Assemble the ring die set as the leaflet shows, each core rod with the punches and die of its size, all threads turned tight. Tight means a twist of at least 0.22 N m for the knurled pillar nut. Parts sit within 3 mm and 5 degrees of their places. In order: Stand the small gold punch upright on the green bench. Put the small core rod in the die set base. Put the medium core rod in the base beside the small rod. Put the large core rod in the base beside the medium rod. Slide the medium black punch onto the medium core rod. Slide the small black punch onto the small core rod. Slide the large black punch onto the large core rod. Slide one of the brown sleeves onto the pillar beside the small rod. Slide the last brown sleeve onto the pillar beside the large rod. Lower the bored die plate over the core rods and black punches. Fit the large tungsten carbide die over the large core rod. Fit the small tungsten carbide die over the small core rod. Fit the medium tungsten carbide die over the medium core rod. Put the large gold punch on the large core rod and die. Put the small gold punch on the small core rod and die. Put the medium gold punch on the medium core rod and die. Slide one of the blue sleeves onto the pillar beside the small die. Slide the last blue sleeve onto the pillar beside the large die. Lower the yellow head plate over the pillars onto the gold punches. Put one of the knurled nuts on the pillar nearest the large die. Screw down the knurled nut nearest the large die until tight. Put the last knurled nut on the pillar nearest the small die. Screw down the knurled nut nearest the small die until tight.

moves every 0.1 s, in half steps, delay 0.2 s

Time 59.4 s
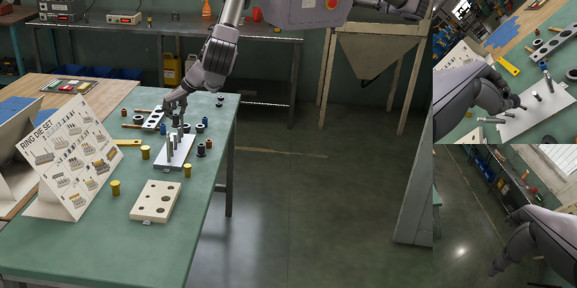C528 R630617779500600499464501593096t515488623i526605624m505606625r484606622l460602603e695575695 L457670628500600500598500482017t516471624i522438626m505439625r488457556l472459551e500587552

L499500499t503471489
hold
hold
hold
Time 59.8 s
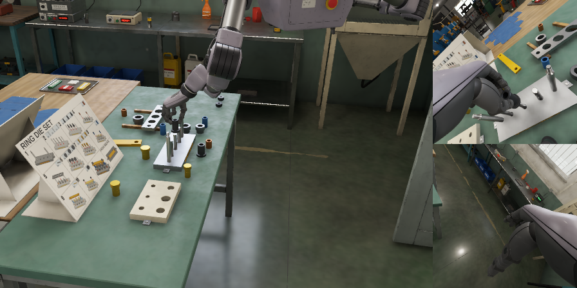C528 R630617779500600499464501593096t515488623i526605624m505606625r484606622l460602603e695575695 L457674628500600500599500485017t516471624i522438626m505439625r488457556l472459551e503590553

L497504497507500502500
L494510494513500502500
L497514494510500502500
L500516497
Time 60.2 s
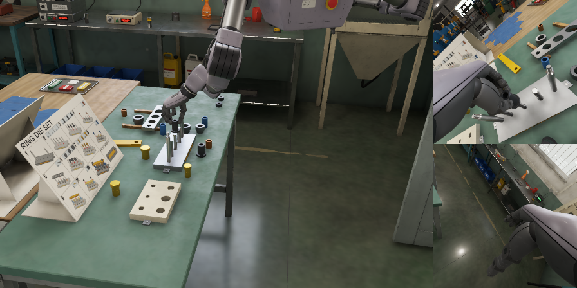C528 R630617779500600499464501593096t515488623i526605624m505606625r484606622l460602603e695575695 L456675628500600502599500485017t515471624i522438626m505439625r488457556l472459551e502589553

L501516501
L500520500
L500530500
L500544500
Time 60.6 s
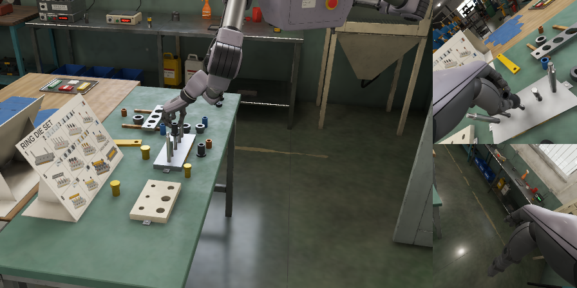C528 R630617779500600499464501593096t515488623i526605624m505606625r484606622l460602603e695575695 L456678627499600506599502485017t515471624i522438626m505439625r488457556l472459551e503589553

L500552500
L500554500
L500548500
L500538500
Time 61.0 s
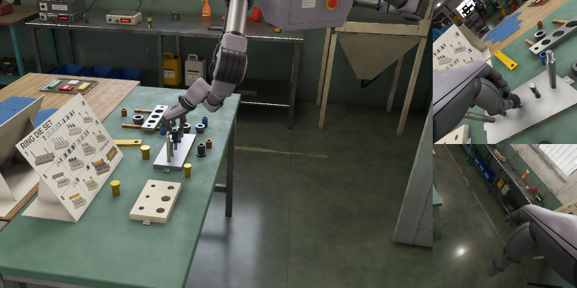C528 R630617779500600499464501593096t515488623i526605624m505606625r484606622l460602603e695575695 L456687627499600506599502485017t515471624i522438626m505439625r488457556l472459551e508595557

L500520500
hold
hold
L500500500t503478493i499514495m500509496
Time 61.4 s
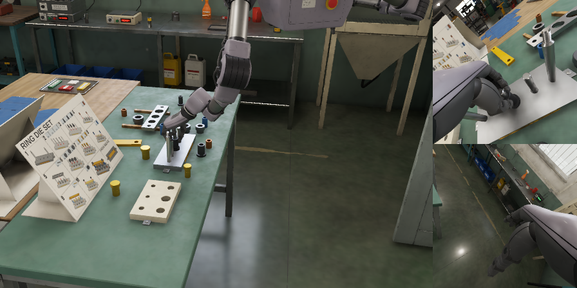C528 R630617779500600499464501593096t515488623i526605624m505606625r484606622l460602603e695575695 L456694627499600506599502485017t515471624i522438626m505439625r488457556l472459551e511600560

L500498500t501492498i500505499m500503499
L500494500t500501500i500499500m500499500
L500488500
L500468500i500499500
L499448501t500500499m500499500
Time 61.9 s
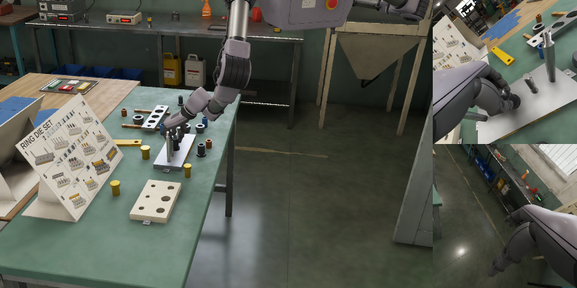C528 R630617779500600499464501593096t515488623i526605624m505606625r484606622l460602603e695575695 L456694627499600506599502485020t514473625i522437626m505437625r488457556l472459551e511600560

L498424507500502500500t500502500i500497500m500497500
L498412521500506500500t500506500i501493499m500493500r500502504l500502503
L498418549500512500500t500508500i501490499m500491500r500503506l501503505
L497434578499520499500i501492499m500492500r500503507l501502506
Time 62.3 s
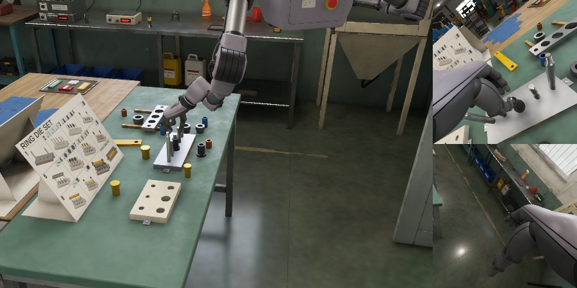C528 R630617779500600499464501593096t515488623i526605624m505606625r484606622l460602603e695575695 L456684628499600506599502484022t515473624i522436626m505436625r488457556l472459551e507594556

L495452599497524500500r500501505l500501505
L495466607497526500500i500498500r500500504
L496482609500526500500l500500502
L496488612500528500500
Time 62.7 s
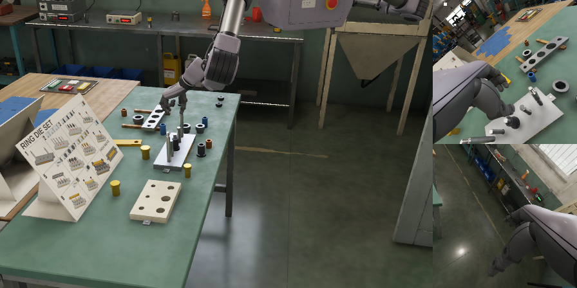C528 R630617779500600499464501593096t515488623i526605624m505606625r484606622l460602603e695575695 L455669644500600505595501470039t514481624i523426625m505426625r489460564l473462558e501595557

L495494613499528501500
L495498613499528501500
L495504613499526501500
L495506610497526500500
